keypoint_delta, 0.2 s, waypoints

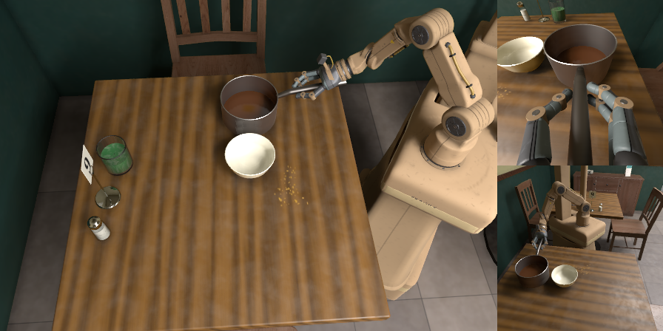R 150 938 826, -87 47 -14, -16 1 99, 17, tips 0 -17 123, 10 16 123, -10 13 123. Camera 1032, 0 86 52, 100 0 0

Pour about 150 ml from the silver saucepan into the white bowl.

R500501500498499504499499495t500500500i500501500m500496500
